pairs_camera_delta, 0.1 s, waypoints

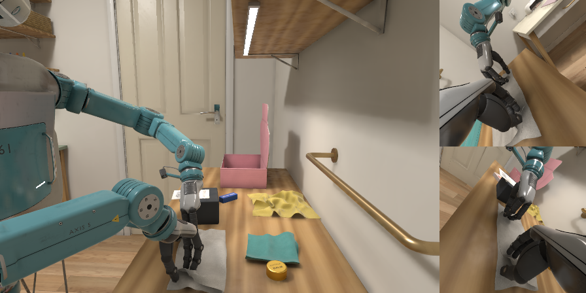R -80 262 562, 6 98 18, 55 -18 81, 27, tips 15 25 124, 21 65 126, 4 68 126. L -77 232 708, 7 98 17, -11 -16 98, 6, tips 14 -36 124, 21 -56 125, 4 -59 125. Base. Camera 378, 0 -98 -19

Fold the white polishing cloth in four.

R: position x=-2 y=+2 z=-4 rotation rx=-0.1 ry=+0.1 rz=-0.7 grip=+23 thumb thumb_x=+0 thumb_y=-9 thumb_z=+0 index index_x=+0 index_y=+16 index_z=-1 middle middle_x=+0 middle_y=+10 middle_z=-2 | L: position x=+0 y=+0 z=+1 grip=+11 thumb thumb_x=+1 thumb_y=+5 thumb_z=+0 index index_x=+0 index_y=-6 index_z=+0 middle middle_x=+0 middle_y=-4 middle_z=+0 | base forward=+0 left=+0 turn_left=+0.0
